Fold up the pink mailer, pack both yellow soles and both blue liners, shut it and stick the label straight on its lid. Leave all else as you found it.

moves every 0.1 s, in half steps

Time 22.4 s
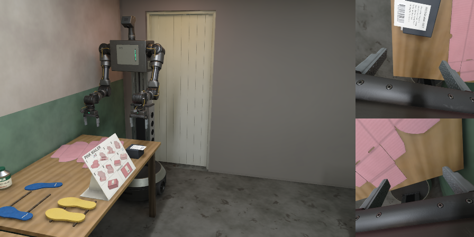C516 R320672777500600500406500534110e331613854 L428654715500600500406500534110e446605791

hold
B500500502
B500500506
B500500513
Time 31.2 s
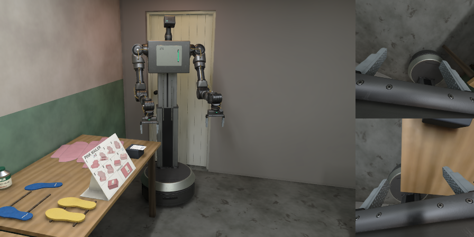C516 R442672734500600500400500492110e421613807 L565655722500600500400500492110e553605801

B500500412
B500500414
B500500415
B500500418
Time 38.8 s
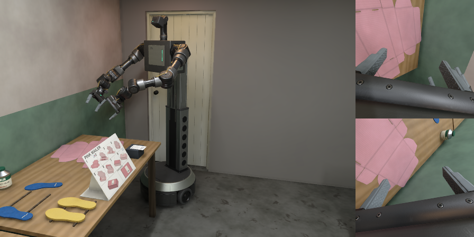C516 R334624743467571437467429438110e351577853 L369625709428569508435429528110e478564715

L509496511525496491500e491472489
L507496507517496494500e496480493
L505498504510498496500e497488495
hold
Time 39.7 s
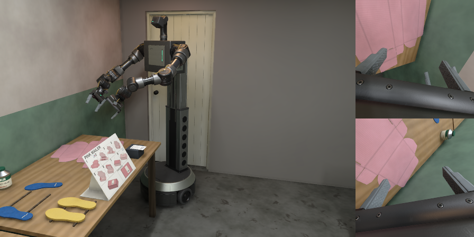C516 R333625743467571437467429438110e351578853 L370625710431571516431429516110e477560714

R501528502e499528498 L501528502e500530500
R500540500e500542500 L500540500e500542500
R499548498e500546500 L499548498e498548501
R500560500e502550499 L499560498e498552504
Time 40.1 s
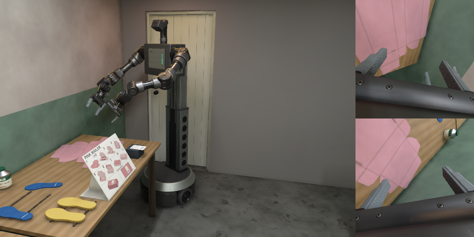C516 R334633743467571437467429438110e351584853 L370633710431571516431429517110e477567714

R500556500e502550499 L500556500e499552503
R501550502e500548500 L501548502e500548500
R501544502e500546500 L501544502e500546500
R501546502e500546500 L500546500e500546500
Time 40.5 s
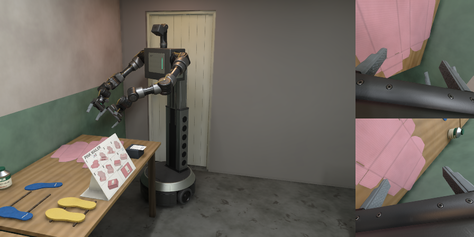C516 R334643743467571437467429438110e351594853 L370643710431571516431429516110e477577714

R500548500e502546499 L500548500e498548501
R500546500e502546499 L500546500e500546500
R500542500e500544500 L500542500e502544499
R500542500e500546500 L502542499e500544500
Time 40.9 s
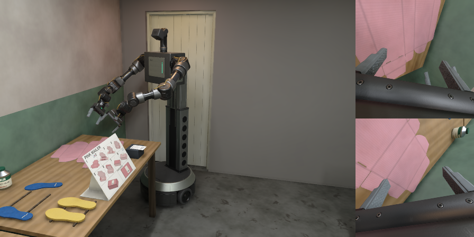C516 R334652743467571437467429438110e352602853 L370652710431571516431429516110e477586714

R500542500e500544500 L502542499e500544500
R500542500e499542498 L500542500e500542500
R500542500e499544498 L500542500e499544498
R500546500e500546500 L500546500e500546500
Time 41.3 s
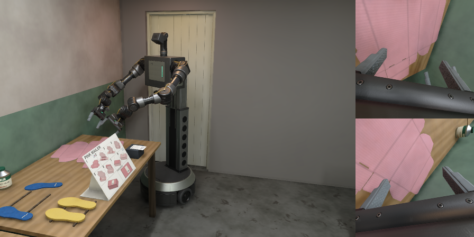C516 R333660743467571437467429438110e352611853 L370660710431571516431429517110e477594714

R501544502e500546500 L500546500e500546500
R501544502e500544500 L501544502e500544500
R500544500e500544500 L501542502e500542500
R500544500e500544500 L500542500e500542500
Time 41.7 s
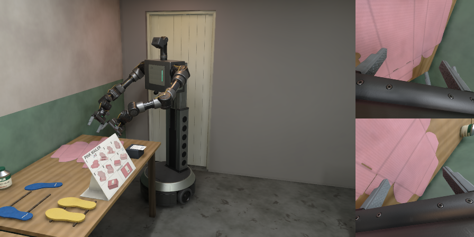C516 R333667743467571437467429438110e352619853 L370667710431571516431429516110e477603714

R500540500e499544498 L500540500e499544498
R500532500e497542499 L500532500e502540496
R500520500e497530499 L500522500e502528496
hold
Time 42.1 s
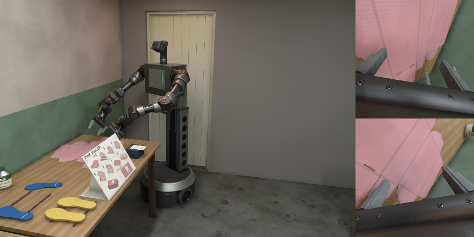C516 R334674743467571437467429438110e351627853 L370674710431571516431429516110e477610714

hold
hold
hold
R500502500
R500502500500500500460 L500502500502500499460
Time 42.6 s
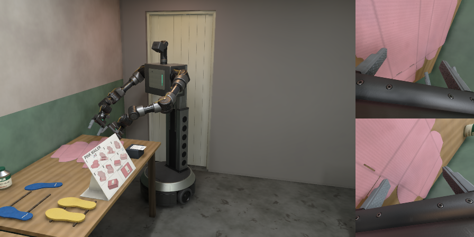C516 R334674743467571437467429438110e351628853 L370674710431571516431429516110e477610714

R500512500500500500460 L501510502500500500460
R501528502500500500460 L501526502500500500460
R501540502 L501540502500500500460
R500546500501500502460 L500546500500500500460
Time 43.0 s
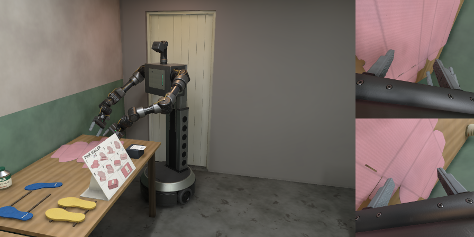C516 R334678743467571437467429438082e352629853 L371678710431571516431429516075e476612715

R498546501501500502460 L500546500500500500460
R501546502500500500460 L501546502500500500460
R501544502500500500460 L501546502500500500460
R500546500500500500461 L501546502500500500468
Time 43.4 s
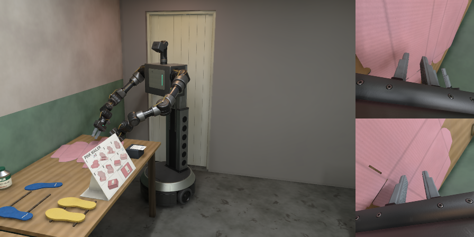C516 R334687744467571438467429437024e354631853 L371687711431571516431429516017e474616718

R500546500 L500544500
R498546501 L502546499
R501542502 L500542500
R501540502 L500540500
